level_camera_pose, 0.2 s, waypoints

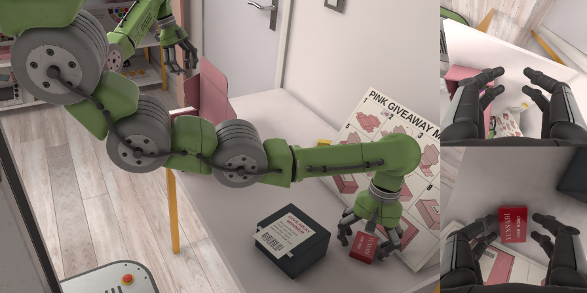R 341 672 578, 0 100 0, -87 0 49, 63, tips 19 -40 146, 18 40 146, -18 40 146, -18 -40 146. L -111 543 1234, 35 93 -15, 66 -13 74, 31, tips 18 24 146, 18 -23 147, -18 -24 146, -18 24 146. Base. Camera 1434, 1 58 82, 100 -2 0
R585668395500600500413500549063t500500500i500500500m500500500r500500500 L472636559535593485566487574031t500500500i500500500m500500500r500500500 B500500500

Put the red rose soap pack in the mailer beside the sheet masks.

R585668395500600500413500549053t500505500i500495500m500495500r500505500 Lt500499500m500499500
